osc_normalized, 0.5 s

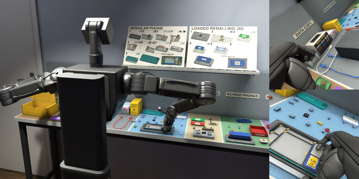R 410 -264 28, -9 37 -92, 100 3 -9, 38, tips 12 4 97, 14 73 95, 6 37 62, -8 34 55, -18 33 50. L 384 422 171, 15 -30 -94, -81 51 -29, 81, tips 13 10 103, 18 -89 104, 3 -89 105, -11 -90 102, -24 -88 86. Base. Camera -995 -499 667, 92 28 -26, 29 -96 0

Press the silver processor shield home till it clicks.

[0.047, -0.005, 0.156, 0.000, -0.012, 0.028, 0.44, 0.008, 0.078, -0.037, 0.004, -0.080, -0.035, 0.000, 0.000, 0.000, 0.000, 0.000, 0.000, 0.000, 0.000, 0.000, 0.006, -0.002, -0.002, 0.000, 0.000, 0.000, -1.00, 0.000, 0.000, 0.000, 0.000, 0.000, 0.000, 0.000, 0.000, 0.000, 0.000, 0.000, 0.000, 0.000, 0.000, 0.000, 0.000, 0.000, 0.000]
